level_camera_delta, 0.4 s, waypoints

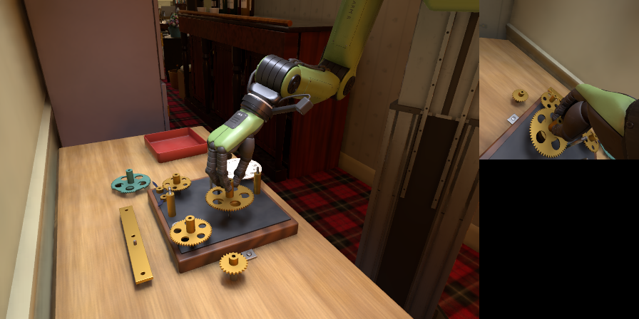R -16 315 535, -6 100 -5, -82 -8 -56, 6, tips 15 35 124, 24 56 125, 5 56 125, -11 43 56. Base. Camera 430, 0 44 90, 100 -1 0

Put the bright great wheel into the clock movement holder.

R501533500500498500494t502516494i498488495m500495498r500500500 B500500500
